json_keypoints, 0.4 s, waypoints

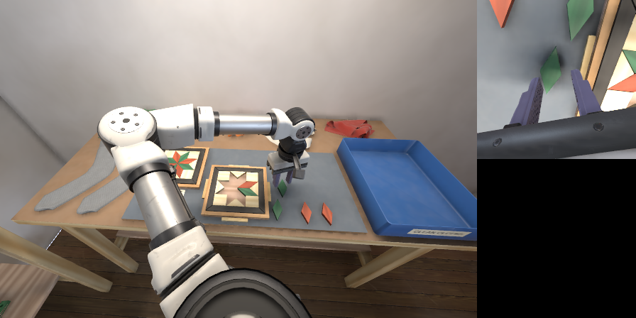R 642 -122 59, 0 0 -100, -34 94 0, 37. Base. Camera 252 4 545, 71 4 -71, 5 -100 0
{"arm": {"points": [642.1, -121.8, 179.2, 651.3, -148.8, 59.2, 632.0, -94.7, 59.3]}, "base": [0.0, 0.0, 0.000]}

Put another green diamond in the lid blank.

{"arm": {"points": [642.5, -129.1, 173.9, 651.8, -156.3, 53.9, 634.4, -101.6, 53.8]}, "base": [0.0, -0.2, 0.000]}
